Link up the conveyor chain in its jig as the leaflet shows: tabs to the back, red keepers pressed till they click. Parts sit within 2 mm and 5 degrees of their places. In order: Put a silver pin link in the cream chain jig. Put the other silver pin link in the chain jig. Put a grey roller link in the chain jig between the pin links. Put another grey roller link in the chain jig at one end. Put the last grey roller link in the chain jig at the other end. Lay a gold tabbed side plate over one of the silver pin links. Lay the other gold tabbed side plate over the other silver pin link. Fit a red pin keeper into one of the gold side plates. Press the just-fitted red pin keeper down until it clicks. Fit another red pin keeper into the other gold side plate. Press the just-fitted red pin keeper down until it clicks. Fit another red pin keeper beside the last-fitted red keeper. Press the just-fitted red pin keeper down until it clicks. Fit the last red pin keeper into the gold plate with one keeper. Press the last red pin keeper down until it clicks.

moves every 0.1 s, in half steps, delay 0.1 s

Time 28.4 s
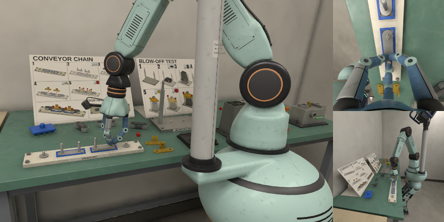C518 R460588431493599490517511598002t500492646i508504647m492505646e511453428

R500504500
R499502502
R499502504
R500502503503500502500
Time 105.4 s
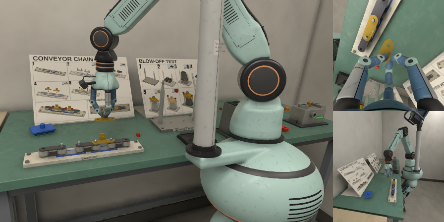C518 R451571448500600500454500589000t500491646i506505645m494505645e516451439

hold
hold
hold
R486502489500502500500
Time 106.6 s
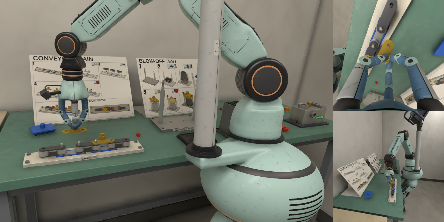C518 R429577430501600499460501592000t500491646i506505645m494505645e499464430

R495502496
hold
hold
hold
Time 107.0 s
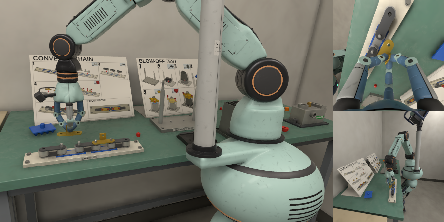C518 R428578429500600499460501592000t500491646i506505645m494505645e499465430

hold
hold
R504500488497498498500
R508502476495496496500
R511504473495496496500
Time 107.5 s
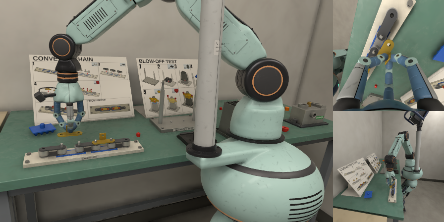C518 R428578426502600497459503591000t500491646i506505645m494505645e498465429

R508508476494496498500
R504510485
R502514494498500499500
R501514498
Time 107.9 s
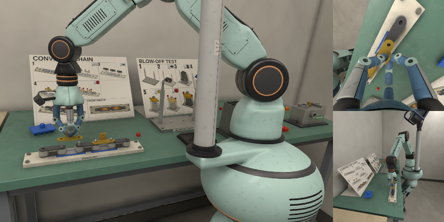C518 R430580423503600495457506590000t500491646i506505645m494505645e498465428

R500514500
R500514500
R500512500
R500506500
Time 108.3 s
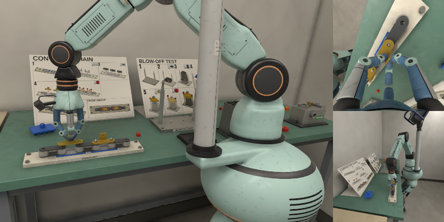C518 R430583423503600495458506590000t500491646i506505645m494505645e496467428

R500502500
hold
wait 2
R500506500
R500512500
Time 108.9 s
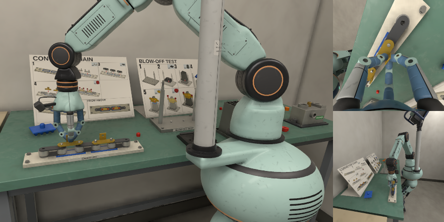C518 R430584423503600495458506590000t500491646i506505645m494505645e496467428

R500510500
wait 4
R500502500t500506497i494495496m506496496
Rt500499500i499500500m501500500
Rt500498500i502501500m498501500
Rt500496500i504502500m496502500
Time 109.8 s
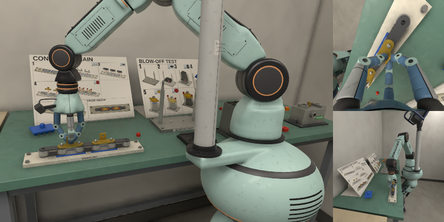C518 R430585423503600494458506590003t500489646i507506645m493506645e496468429

Rt500494500i506502500m495502500
Rt500493501i507502501m494502501
Rt500493501
Rt500494501m497501501
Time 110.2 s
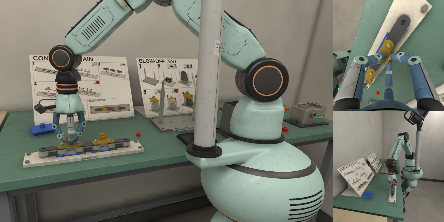C518 R430585423503600494458506590015t500484646i513508646m487508646e496468429

Rt500495501m498500501
hold
hold
R500484500t500493501i504502500m496502500
R503464502
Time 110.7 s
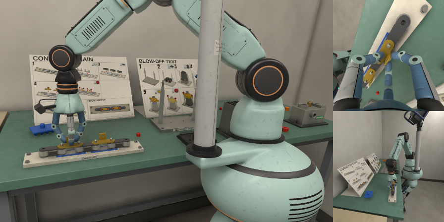C518 R430585423503600494458506590020t500480646i515509646m485508646e496467428

R512440517500496500500t500498500
R524422538499490502500t500503500
R542424567499484502500
R556436588500480500500
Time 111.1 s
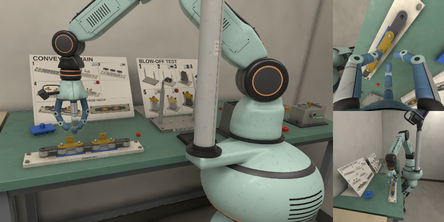C518 R432573427502600494454506589028t500476647i518511646m482510646e502460430

R562442594502478501500
R563442595502476501500
R565442597501476498500
R566444598501476498500
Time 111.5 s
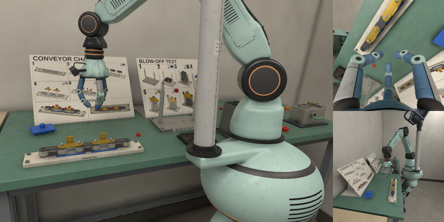C518 R447558449502600495438505579027t500478647i518511646m482510646e521448440

R569448595502474501500
R573450596502472501500
R578454596503470500500
R579458595503468500500
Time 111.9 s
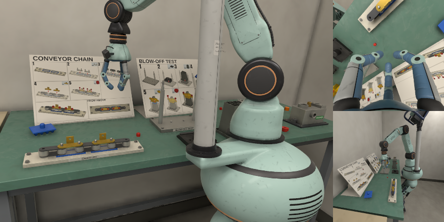C518 R463546469501600495424504565027t500478647i518511646m482510646e535442443

R580462593501466498500
R586466592500466500500
R588472589502466501500
R594478588503466500500
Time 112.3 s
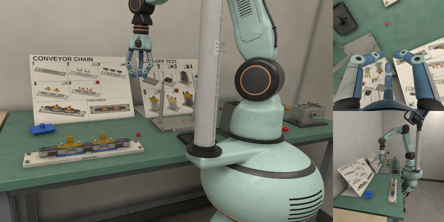C518 R481538489501600495410503544027t500478647i518511646m482510646e545439445

R598486586503470500500
R596496582503476500500
R600504583503480500500
R601510582501484498500
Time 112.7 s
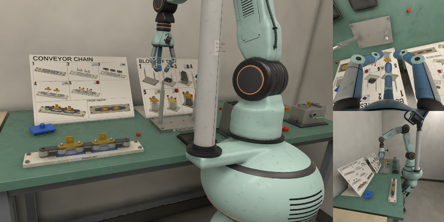C518 R502536507501600496403501524027t500478647i518511646m482510646e552438447

R602516580501490498500
R602522580504494498500
R605526577
R604530574
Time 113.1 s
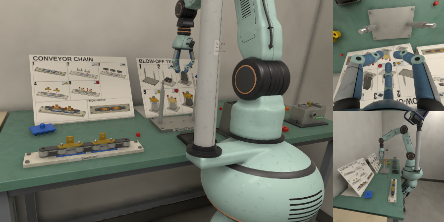C518 R522539522500600497402501517027t500478647i518511646m482510646e554439452

R606534575501504498500
R604536574
R601538572503506500500
R604542571504506498500
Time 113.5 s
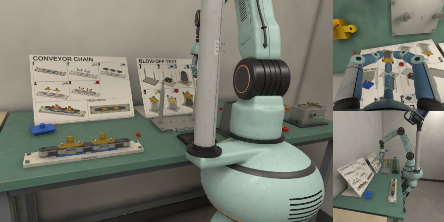C518 R545545537500600497402501519027t500478647i518511646m482510646e558443463

R601546572502504497500
R599550572501504498500
R597556574
R591562572503500500500
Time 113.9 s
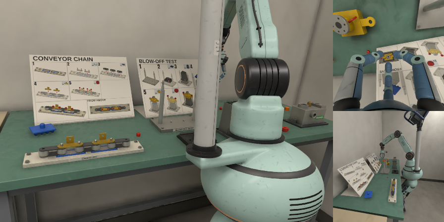C518 R567555552500600497402501522027t500478647i518511646m482510646e565452477

R578574569504496498500
R563584565504492498500
R542586557503490500500
R525578544504490501500
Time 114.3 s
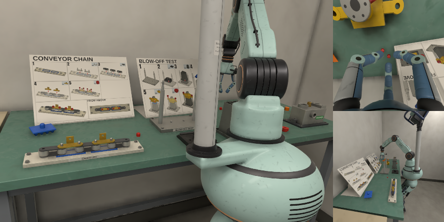C518 R585572568500600498402500518027t500478647i518511646m482510646e574470495

R514560531503492500500
R508540519503494500500
R506520509503496500500
R502508504
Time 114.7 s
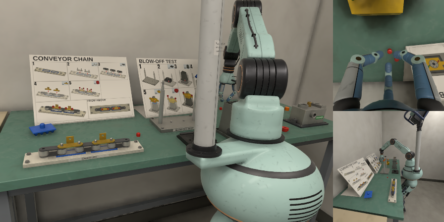C518 R588583574500600500401500512027t500478647i518511646m482510646e575477499

hold
hold
hold
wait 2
R493512502
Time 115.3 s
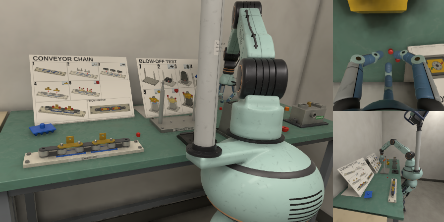C518 R588583574500600500401500512027t500478647i518511646m482510646e575477500

R488526506
R488538506
R492544504
R496540502
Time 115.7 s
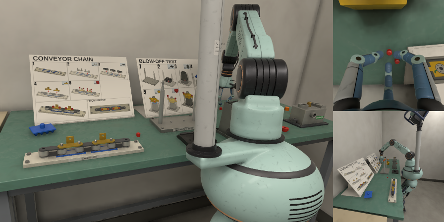C518 R586588575500600500401500512027t500478647i518511646m482510646e575480501

R500530500
R500516500
R500506500
hold
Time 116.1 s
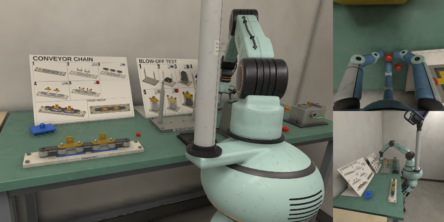C518 R586595575500600500401500512027t500478647i518511646m482510646e575484503

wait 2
Rt500505500i497498501m504498501
hold
Rt500506500i496498500m505498500
Rt500506500i495497500m506497500
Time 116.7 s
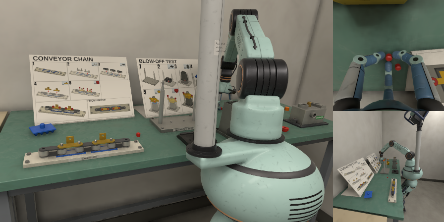C518 R586595575500600500401500512019t500483647i516509647m485509647e575484503

Rt500505500i495497500m505497500
Rt500505500i495497500m505497500
Rt500504498i495497497m505497497
Rt500509495i488494493m512493492
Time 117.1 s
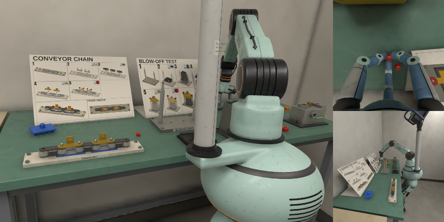C518 R586594575500600501401500512013t500487648i513507648m488507648e575484503

Rt500514491i482490488m519489487
Rt500515491i481489487m519489487
Rt500514492i482490488
Rt500513493
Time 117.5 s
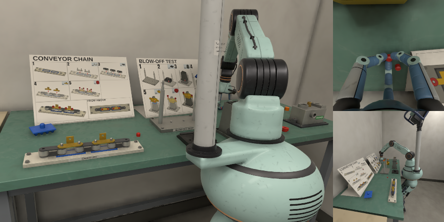C518 R586595575500600500401500512010t500488646i512507646m489506646e575484503

Rm519490488
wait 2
R500486500
R497466498
R485438484500498500500
R469418469500494500500
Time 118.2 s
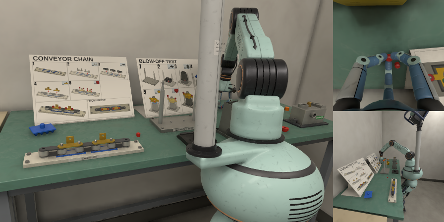C518 R585590575500600500401500512010t500488646i512507646m489506646e574479500

R450412450500490500500
R437418435498488499500
R430422427497488500500
R427424427497488500500
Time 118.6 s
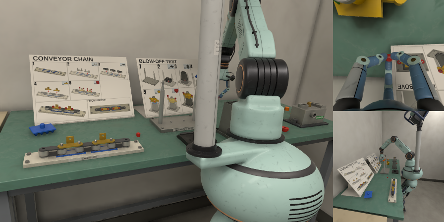C518 R574572563501600501400500504010t500488646i512507646m489506646e567461487

R421426425499488502500
R416434426499488502500
R409442428497488500500
R406450432497490500500
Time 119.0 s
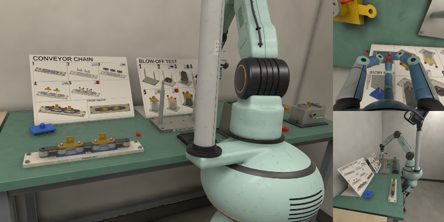C518 R556556547500600501400500495010t500488646i512507646m489507646e560448470

R402456431497490500500
R397462430499490502500
R393468432499492502500i481491489
R393474436497492500500
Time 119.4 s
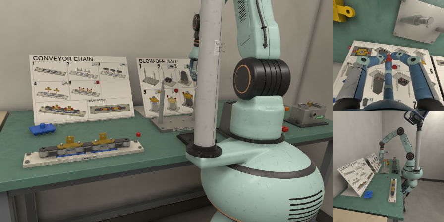C518 R534547533500600501401501488010t500488646i512507646m489507646e555441458

R391478438497492500500
R388480436499494502500
R388486433499494502500
R389490431
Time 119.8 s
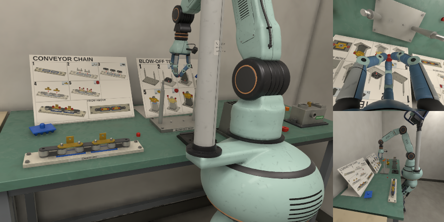C518 R511542519501600501401501483010t500488646i512507646m489507646e550440452

R390494430
R391498425
R396504422498504503500
R402512418498508503500
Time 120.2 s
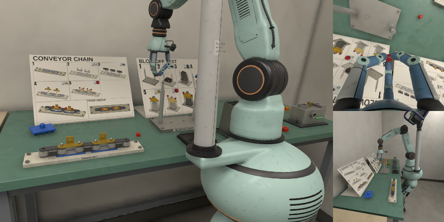C518 R490541505501600501402501482010t500488646i512507646m489507646e545440449

R408522416499514502500
R412532408499518502500
R418540406499520502500i481491488m520491487
R422544404499520502500
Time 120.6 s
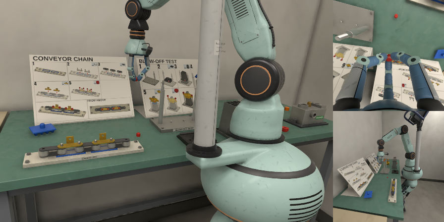C518 R468547484501600501400501493010t500488646i512507646m489507646e533443446

R426546402499516502500
R426548402499514502500
R428548403499512502500
R429548401499508502500
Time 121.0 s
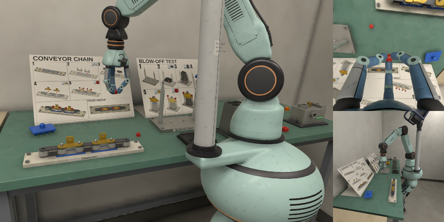C518 R452556464501600501400501505010t500488646i512507646m489507646e521448442

R430548400497506500500
R432548401
R431550403499504502500
R432548404
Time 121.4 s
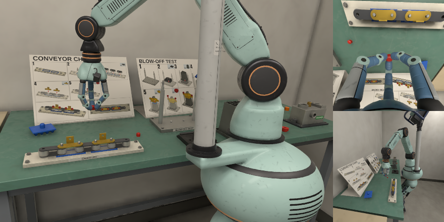C518 R437567442502600501400501509010t500488646i512507646m489507646e507457434

R443542417498502503500
R452534431498502503500
R466524452
R479516469
